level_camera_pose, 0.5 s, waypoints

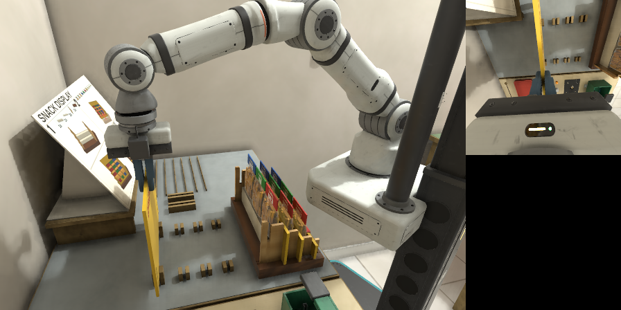R -170 308 482, 0 100 0, 97 0 23, 6. Base. Camera 537, 0 45 89, 100 0 0
R457577371500600500597500523006 B500500500

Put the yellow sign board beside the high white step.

R496549383500600500597500523000
